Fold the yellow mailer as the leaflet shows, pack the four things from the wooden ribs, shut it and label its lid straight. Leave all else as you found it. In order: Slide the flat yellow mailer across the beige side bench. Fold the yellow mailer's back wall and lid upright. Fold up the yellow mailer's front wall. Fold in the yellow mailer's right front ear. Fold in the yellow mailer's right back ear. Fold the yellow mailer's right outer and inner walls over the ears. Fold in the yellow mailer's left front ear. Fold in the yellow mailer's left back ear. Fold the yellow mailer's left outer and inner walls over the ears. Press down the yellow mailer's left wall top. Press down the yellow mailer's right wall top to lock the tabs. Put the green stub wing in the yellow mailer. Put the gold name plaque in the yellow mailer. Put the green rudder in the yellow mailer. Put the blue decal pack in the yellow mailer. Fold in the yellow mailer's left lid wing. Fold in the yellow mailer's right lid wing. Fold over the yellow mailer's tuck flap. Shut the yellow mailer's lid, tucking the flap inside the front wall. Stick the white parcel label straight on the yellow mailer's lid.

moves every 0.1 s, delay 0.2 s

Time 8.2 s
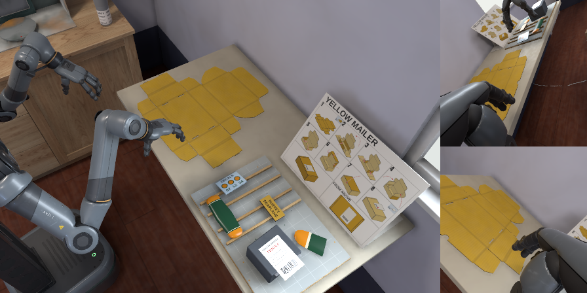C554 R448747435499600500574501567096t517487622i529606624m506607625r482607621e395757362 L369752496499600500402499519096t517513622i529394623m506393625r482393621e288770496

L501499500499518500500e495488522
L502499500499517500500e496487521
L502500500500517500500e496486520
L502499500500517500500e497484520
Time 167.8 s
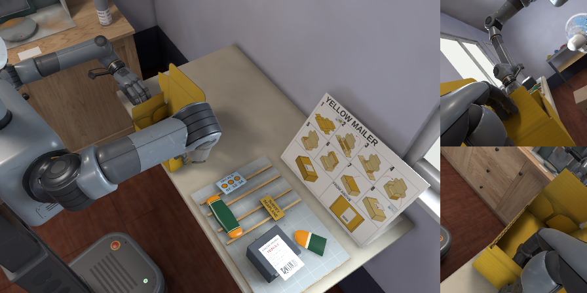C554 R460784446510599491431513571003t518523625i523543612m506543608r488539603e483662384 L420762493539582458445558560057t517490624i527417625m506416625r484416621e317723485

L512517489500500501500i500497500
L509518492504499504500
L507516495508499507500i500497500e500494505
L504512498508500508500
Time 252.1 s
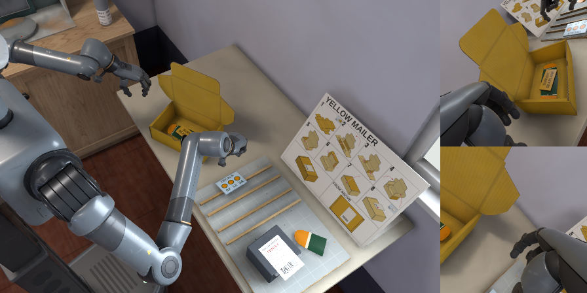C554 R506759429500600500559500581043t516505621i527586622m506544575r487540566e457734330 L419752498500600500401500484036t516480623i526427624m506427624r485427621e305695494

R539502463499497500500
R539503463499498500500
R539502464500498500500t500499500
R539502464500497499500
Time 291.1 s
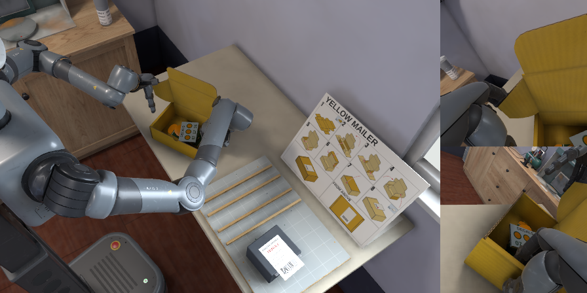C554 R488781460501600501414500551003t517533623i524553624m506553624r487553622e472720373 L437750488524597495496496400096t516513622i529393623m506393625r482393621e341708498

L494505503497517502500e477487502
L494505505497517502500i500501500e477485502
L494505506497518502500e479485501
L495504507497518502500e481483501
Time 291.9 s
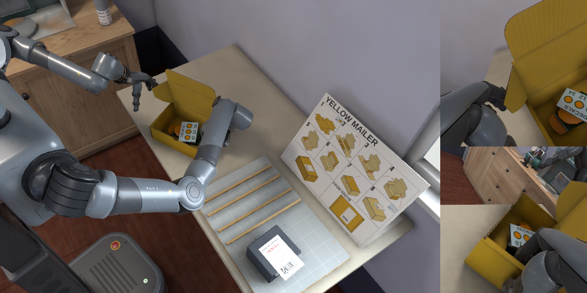C554 R488781460501600501414500551003t517533623i524553624m506553624r487553622e472720373 L429752490511597478446487417096t516513622i529392622m506393625r482393621e322695501

L506502497503510502500i499508503
L514501489508504503500i499509503
L524501483512499503500i499508502
L532500482513496503500
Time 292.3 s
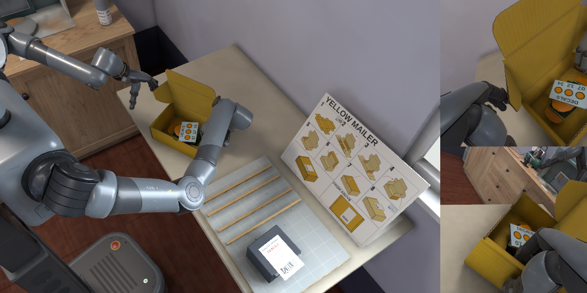C554 R488781460501600501414501551003t517533623i524553624m506553624r487553622e472720373 L428753490503598479432487428096t516513622i529397624m506393625r482393621e320692501

L536499488512495502500
L537500497510496501500i500502500e546511499
L534501510i500502501
L527501517
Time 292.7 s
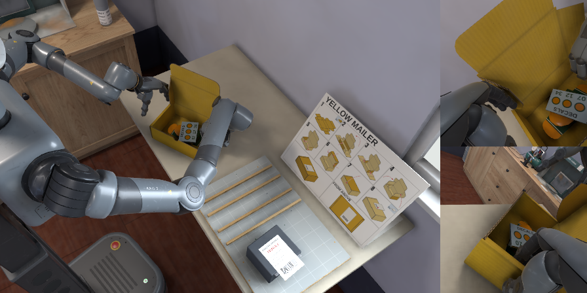C554 R488781460501600501414500552003t517533623i524553624m506553624r487553622e472720373 L440753484500600497436498423096t516513622i528405626m506393625r482393621e337701501

L516501513500500500500i501495499
Li501491498
Li501489497m500498500
R500515498 Li501490496
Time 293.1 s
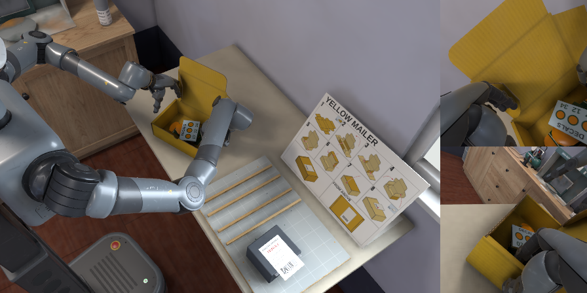C554 R488781460501600501414500552003t517533623i524553625m506553623r487552621e472720373 L448753488500600500437500422096t516513622i528406627m506394625r482393621e347702501

Li501492497
Li501492497
Li501491496m500501500
hold
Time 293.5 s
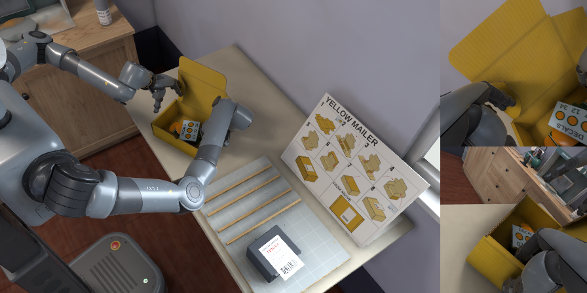C554 R488781460501600501414500552003t517534623i524553625m506553623r487552621e472720373 L449753488500600500437500423096t516513622i529399625m506392625r482393621e347702501

Li501492496
hold
Li501492496
L498502500
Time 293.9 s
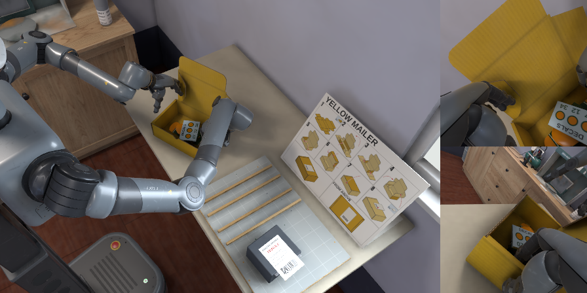C554 R488781460501600501414500552003t517534623i524553625m506553623r487552621e472720373 L449753488500600500437500423096t516513622i529396624m506393625r482393621e347702501

L486502495498501500500i501492496
L473501490
L466501488498502500500e468494501
L464500488499503500500e466489501
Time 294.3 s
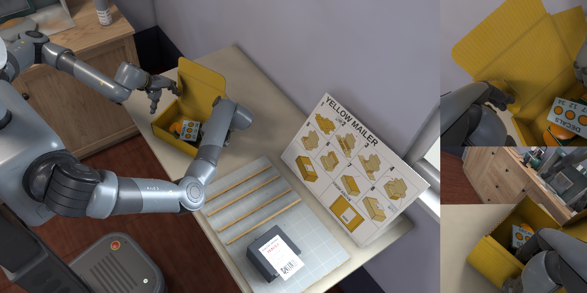C554 R488781460501600501414500552003t517534623i524553625m506553623r487552621e472720373 L444752486501600499436499423096t516513622i529393623m506393625r482393621e344701501

L462500488501504501500i500498499
L466500490502504502500i500501501
L482501495i500502501
L496501500500501501500
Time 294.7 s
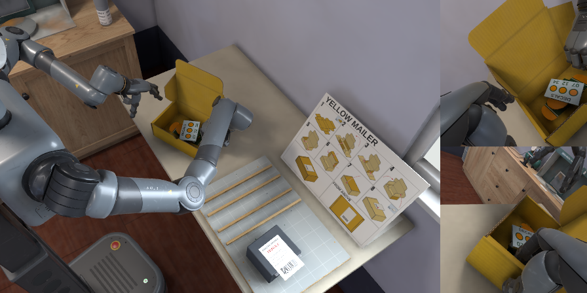C554 R488781460501600501414500552003t517534623i524553625m506553623r487552621e472720373 L427752480501600499433500426096t516513622i529392623m506393625r482393621e329698502

hold
hold
hold
hold
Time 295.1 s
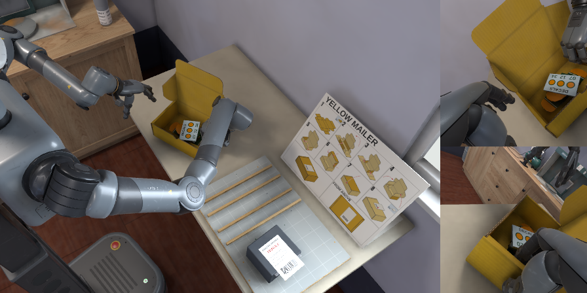C554 R488781460501600501414500552003t517534623i524553625m506553623r487552621e472720373 L424751480500600500431500427096t516513622i529393623m506393625r482393621e324696501

L502502501
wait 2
R500508499 L504502503500508500500t500499501i500501501m500501500r500501500
R499502499 L507503505500515500500t500494502i499507502m500507500r501507500
R499501500 L507503506500518500500t500488502i499511501m500512500r501512500
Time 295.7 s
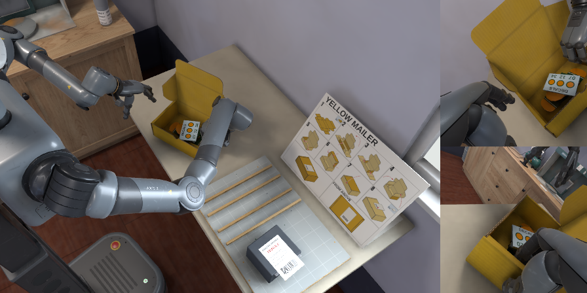C554 R488781460501600501414500552003t517534623i524553625m506553624r487552621e472720373 L424752479500600500430500428096t516513622i529393623m506393625r482393621e325696501

L505503505500519500500t500486502i499514501m500512500r501512500
L504502503500519500500t500489500i499511500m500512500r501512500
L505502504500518500500t500491500i499511500m500512500r501512500
L505503505500518500500t500491500i499511500m500512500r501512500
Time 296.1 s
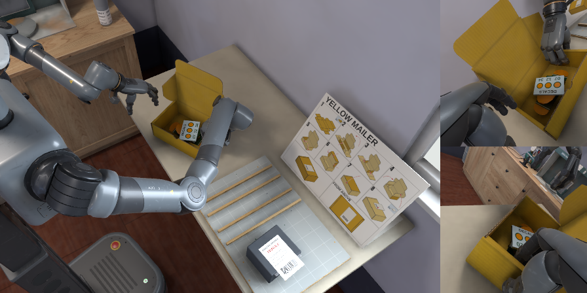C554 R488781460500600500414500552003t517534623i524553625m506553624r487552622e472720372 L426753482500600500413500450077t517500624i528407625m506405625r483406621e321692501

L505503504500518500500t500489500i499511500m500512500r501512500
L505503504500518499500t500491500i499511500m500512500r501512500e500487502
L505503504499518499500t500492500i500505500m500505500r500505500
L505504504499518500500t500491500i499506500m500505500r500505500
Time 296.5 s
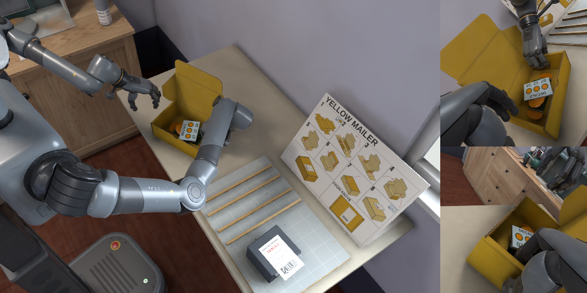C554 R488781460500600500414500552003t517534623i524553625m506553624r487552622e472720372 L429754483500600501403500476052t517489624i527420625m506420625r484420621e319688502

L506505503500518500500t500499499i500504499r500503500
L506506502500518500500t501488498i499511498m500507499
L506507501500518500500t500497500i500501500m500502500
L507507500500518500500t501491498i500504499m500502499
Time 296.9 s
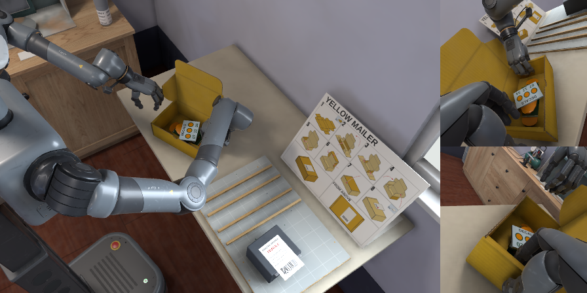C554 R488781460500600500414500552003t517534623i524553625m506553624r487552622e472720372 L431756484500600500400500504038t517482624i526428624m506427625r485427621e321683503

L507507500500518500500t500502500i500496501m500499500
L507507500500518500500m500499500
L507508500500518500500t499504501
L506511500500517500500
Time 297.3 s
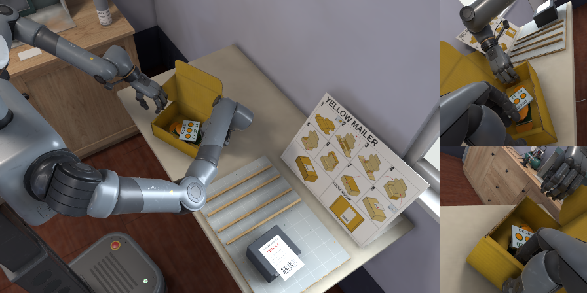C554 R488781460500600500414500552003t517534623i524553625m506553624r487552622e472720372 L434759485500600500405500531029t517475623i526430624m506429624r485428621e327680505

L506513500501515500500
L504518500501511500500
L503523500500507500500
L501529500
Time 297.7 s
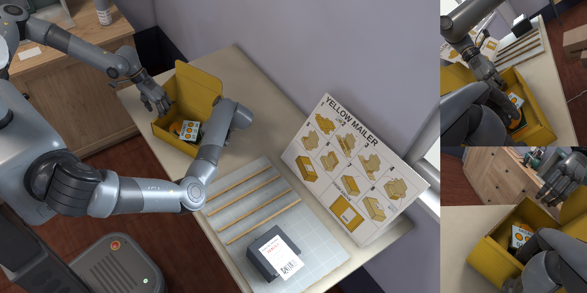C554 R488781460500600500414500552003t517534623i524553625m506553624r487552622e472720372 L437764484500600500415500553033t517478623i526428625m506428624r485428621e334681506

L500530500500501500500e510512499
L500519500e506508499
L500506501e503502500
L500501500500500500500
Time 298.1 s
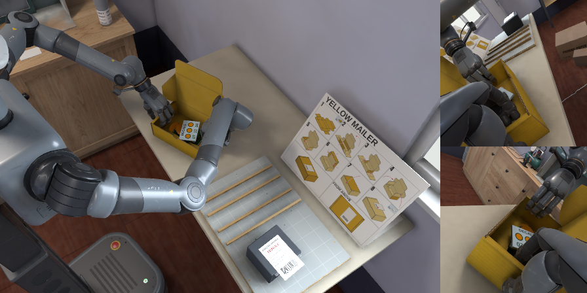C554 R488781460500600500414500552003t517534623i524553625m506553624r487552622e472720372 L437776484500600500418500557033t517478623i526428625m506428624r485428621e339687505

hold
Rt503525490i499485493m500493497r500495498 L500501500t500497500i500503500m500502500r500503500
Rt501509497i500495498m500498499r500498499 L500507501t500495500i499505500m500505500r500505500
Rt500499500i500501500m500501500r500501500 L500513501t500495500i499505500r500505500
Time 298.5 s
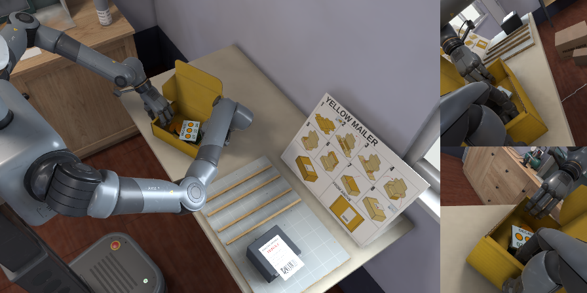C554 R488781460500600500414500552003t517534623i524553625m506553624r487552622e472720372 L437776484500600500418500557033t517478623i526428625m506428624r485428621e339688505

Rt500499500i500501500r500502500 L500510500t500496500i499506500m500505500r500505500
Rt500499500i500502500m500502500r500502500 Lt500496500i499506500m500505500r500505500
Rt500499500i500502500m500503500r500503500 Li499506500m500505500r500505500
Rt500496500i501507500m500508500r499507500 Lt500496500i499506500m500505500r500505500
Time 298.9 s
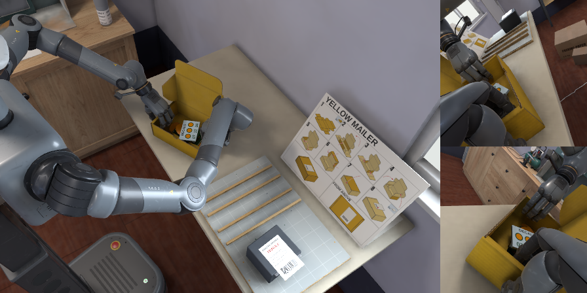C554 R487781460500600500414500552007t517531624i524555625m506554624r487554622e472720372 L437780484500600500418500557022t517473623i525435625m506434624r486434621e340690505

Rt500490500i501515500m500513501r499512500 Lt500496500i499506500m500505500r500505500
R500496499t500487500i502517500m500514501r499516500 Lt500496500i499506500m500505500r500505500
R498478495500502500500t500492500i501512500m500511501r499511499 Lt500496500i500501499m500505500r500505500
R497460491500505500500t500498500m500506500r499508499 Lt500496500i500500499m500505500r500505500
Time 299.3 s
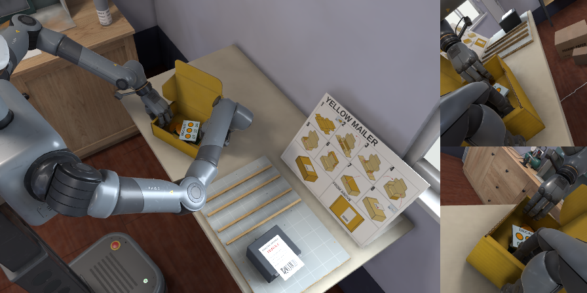C554 R487781460500600500414500552024t517525624i525565625m506565624r486563622e472720372 L437780484500600500418500557011t517468623i525441625m506440624r486440621e340690505

R498458489500508500500i500501500 Lt500501500m500502500r501506500
R502465489499511500500 L499501500t501488496i499509497m500503498r500503499
R507474489498514500500 L500509500t503475490i499516494m500506496r500505498
R511482489498516499500 L500515500t505466484i498520492m500508496r500506497
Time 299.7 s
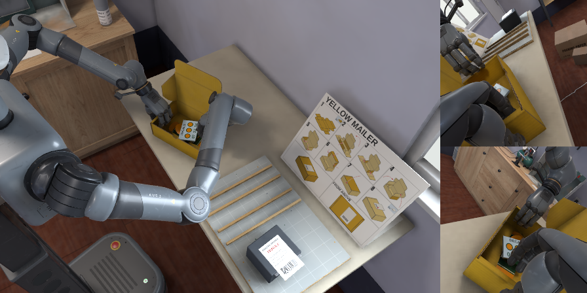C554 R487766456501600500420500559037t517520624i526574625m506573625r485573621e475720364 L437780484500600500418500557008t517468624i524442624m506444625r487444622e340690505

R513486489498517499500 L499514500r500505498
R515487490498518499500 Lt504468485m500507497
R516488491498518499500
R515487492498518499500
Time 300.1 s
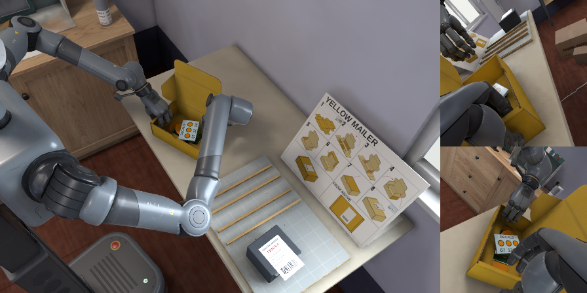C554 R491757451502600497437504577036t517520624i526574625m506573625r485573621e477719356 L437781484501600501418501557003t517465623i524446624m506445623r487445621e341691504

R514487492498518500500
R514487494499518500500
R513489496499517501500
R512489499500517502500
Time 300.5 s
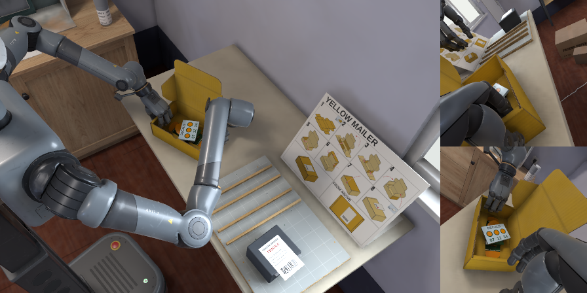C554 R496751446502600494460506592036t517520624i526574625m506573625r485573621e477718348 L437781484501600500418501557003t517466623i524446624m506445623r487445621e341691505

R511489502500517503500e501496494
R509489505501517504500
R508490507502517504500
R507491508502517505500
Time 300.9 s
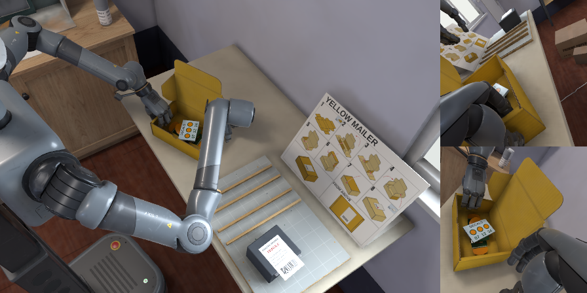C554 R500745445497600494485506599036t517520624i526574625m506573625r485573621e477717345 L437781484501600500418501557003t517466623i524446624m506445623r487445621e341691505

R507491509502517505500
R507491510502517505500
R507490510502517505500
R507490509503517505500
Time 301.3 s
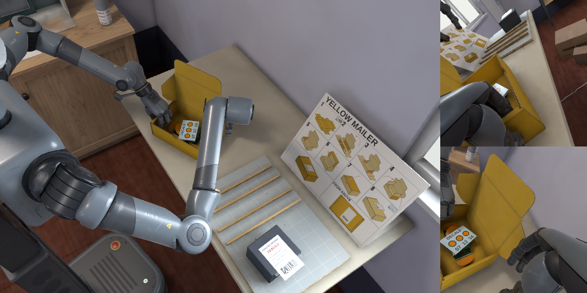C554 R502740448489599499511502599036t517520624i526574625m506573625r485573621e477717345 L437781484501600500418501557003t517466623i524446624m506445623r487445621e341690504

R507491509503517505500
R507492509502517505500
R507491510502517505500
R506491512502516505500
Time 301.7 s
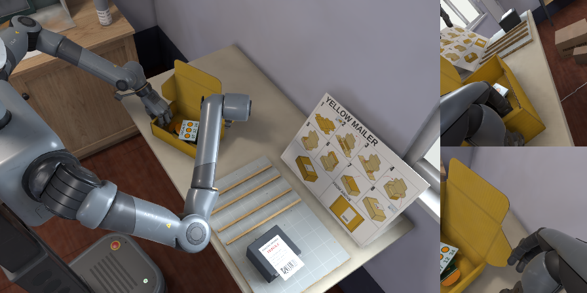C554 R504735451483598507537500593036t517520624i526574625m506573625r485573621e476719346 L437781484501600501418501557003t517466623i524446624m506445623r487445621e341690504

R505493522502512504500
R503495534501507503500
R497499544500503501500
R493503546
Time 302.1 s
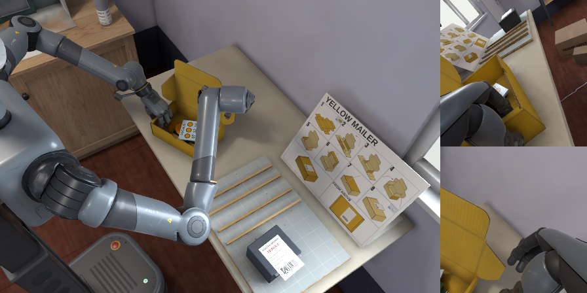C554 R506731458478597514555500583036t517520624i526574625m506573625r485573621e476719351 L437781484501600501418500557003t517466623i524446624m506445623r487445621e341690504

R494504530
R499503511
hold
hold
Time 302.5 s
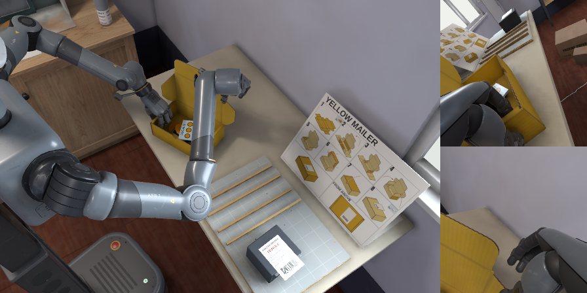C554 R503731473478597514557501582036t517520624i526574625m506573625r485573621e476717365 L437781484501600500418501557003t517466623i524446624m506445623r487445621e341690504

hold
hold
R503503503
R504504504
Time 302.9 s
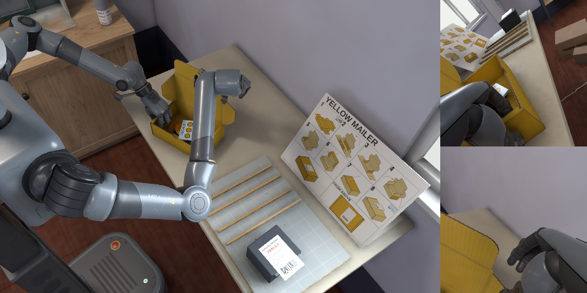C554 R503731472479597514557501582036t517520624i526574625m506573625r485573621e476717365 L437781484501600500418501557003t517466623i524446624m506445623r487445621e341690504

R504504504
hold
hold
hold
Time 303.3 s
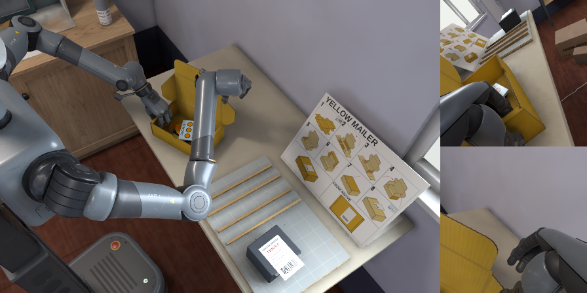C554 R504732473479597514557501582036t517520624i526574625m506573625r485573621e476717366 L437781484501600500418501557003t517466623i524446624m506445623r487445621e341690504

R501519502
R500535501
R501539501
R502533502
R502521502
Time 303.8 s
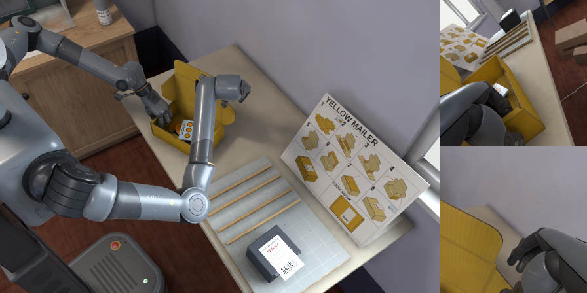C554 R504739473479597514556501583036t517520624i526574625m506573625r485573621e475720364 L437781484501600500418501557003t517466623i524446624m506445623r487445621e341690504

hold
R502502502
hold
Rt500503500i500496500m500497500r500498500
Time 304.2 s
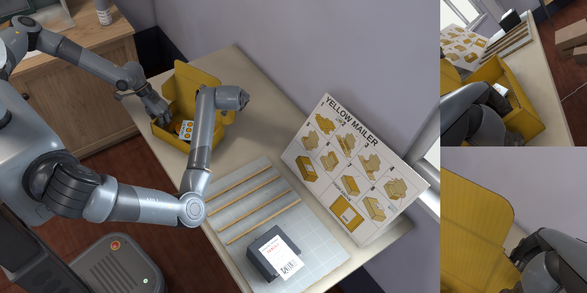C554 R503747473479597514556500583036t517520624i526574625m506573625r485573621e473722363 L437781484501600500418501557003t517466623i524446624m506445623r487445621e341690504

Rt500506500i499494500m500495500r500496500
Rm500495500r500496500
Rt500505500i499494500m500495500r500496500
Rt500504500i499494500m500495500r500496500
Rt500504500i499494500m500495500r500496500
